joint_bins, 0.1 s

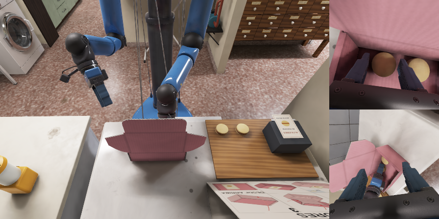R joints 11 2 121 29 -87 -130, 542 -199 194, 60 37 -71, -56 -44 -70, 75. L joints -23 21 70 -15 -59 -152, 653 26 34, 57 0 -82, 0 -100 0, 61. Torso joints 760. Base. Camera 972 16 673, -63 0 -77, 1 100 -1

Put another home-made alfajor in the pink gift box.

128 128 128 128 128 128 203 128 127 143 129 115 125 166 128 128 128 128
